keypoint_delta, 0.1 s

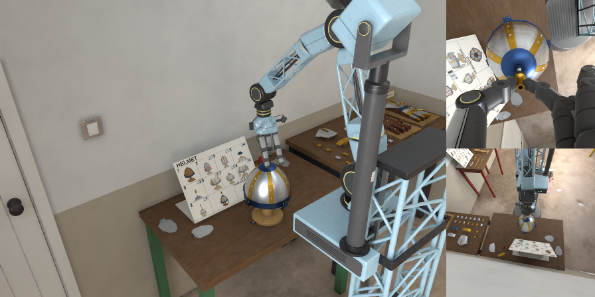R 133 849 1466, 2 100 -4, 27 -4 -96, 6, tips 0 -17 175, 30 103 173, 0 13 178, -30 98 176. Base. Camera 1200, -3 49 87, 100 6 0

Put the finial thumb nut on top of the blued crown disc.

R507505502501500495498501507t500511495i500505497m500483493r500500500 B500500500
